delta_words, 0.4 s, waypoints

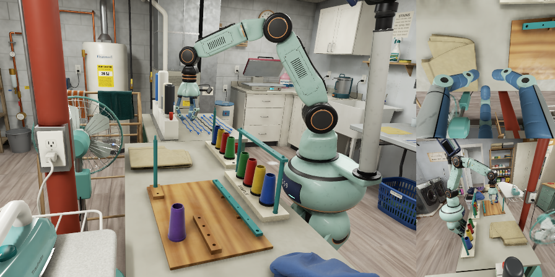R -71 261 1155, 1 100 1, -25 1 -97, 27, tips 0 -21 146, 18 11 146, -19 11 147. Base. Camera 525, 2 29 96, 100 -5 0

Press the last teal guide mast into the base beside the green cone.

R left 73 up 18 near 129 ccw 1 close 1t500500500i500500500m500500500
